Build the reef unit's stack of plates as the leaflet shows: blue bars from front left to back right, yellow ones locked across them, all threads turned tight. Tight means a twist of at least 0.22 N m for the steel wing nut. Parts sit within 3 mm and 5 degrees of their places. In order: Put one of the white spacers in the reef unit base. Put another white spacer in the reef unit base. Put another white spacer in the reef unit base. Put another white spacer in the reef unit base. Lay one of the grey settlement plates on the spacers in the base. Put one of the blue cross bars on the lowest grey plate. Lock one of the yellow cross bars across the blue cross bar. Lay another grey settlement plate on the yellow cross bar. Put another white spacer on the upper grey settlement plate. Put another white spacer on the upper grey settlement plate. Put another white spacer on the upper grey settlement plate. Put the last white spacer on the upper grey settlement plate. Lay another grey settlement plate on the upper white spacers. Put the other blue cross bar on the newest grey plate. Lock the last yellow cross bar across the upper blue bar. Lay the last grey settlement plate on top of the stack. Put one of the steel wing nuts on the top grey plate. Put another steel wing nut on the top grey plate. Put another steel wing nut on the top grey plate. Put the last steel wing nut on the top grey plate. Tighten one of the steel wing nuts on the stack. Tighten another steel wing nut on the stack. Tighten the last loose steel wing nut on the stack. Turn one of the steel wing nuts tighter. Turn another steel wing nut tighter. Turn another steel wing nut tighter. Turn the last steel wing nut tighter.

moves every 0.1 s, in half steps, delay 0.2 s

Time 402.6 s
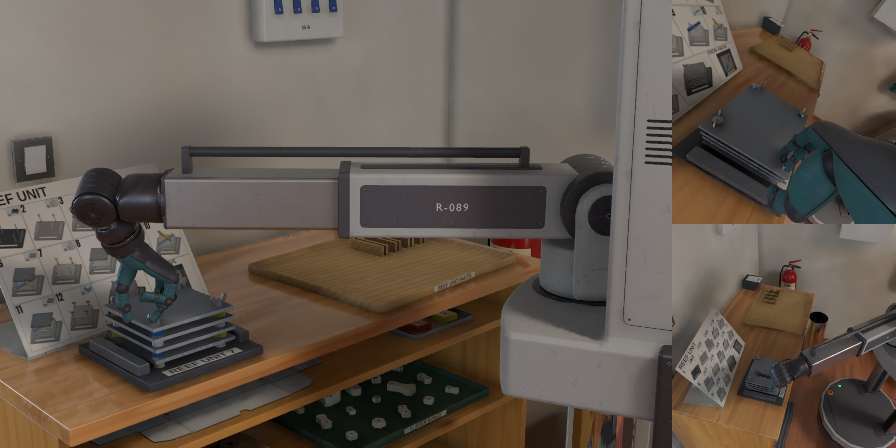C515 R422632599479598504579515560036t515527622i522587623m506568623r491531578l481532570e443576574

R502500498498504500500i495501499
Ri496504499
R504502496500494500500i497508498
R511502489504460504500i498511497
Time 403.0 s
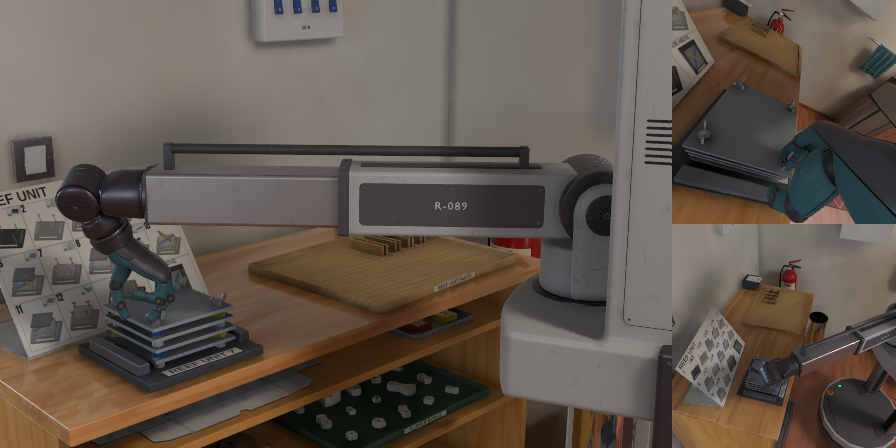C515 R421632600481598505588515544037t515527622i520589623m506569623r491531578l481532570e437576577

R517500483508430507500i499513496
R515494487506446504500i502510497
R508486497502478502500i503502499
R504472504500492500500i502494502
